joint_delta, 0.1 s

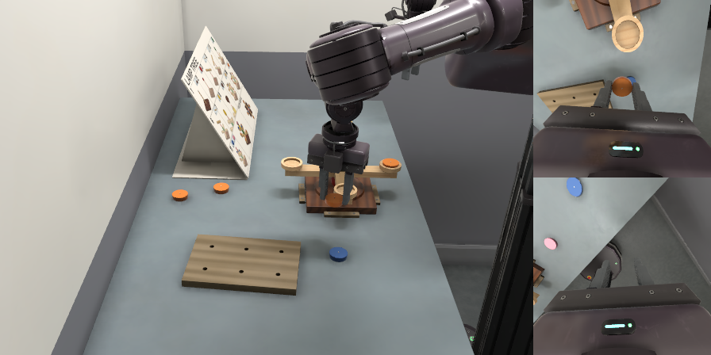R joints 79 117 -100 133 -72 -10 -51, 215 -429 172, 0 0 -100, -42 -91 0, 43. L joints 83 53 -112 128 -71 -20 67, 311 184 121, 0 0 -100, -99 11 0, 36. Torso joints 826. Base. Camera 166 1192 764, 24 -83 -51, -96 -28 1

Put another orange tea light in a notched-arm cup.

R500501499500501500499500 L528387494500488522596496 B500500500
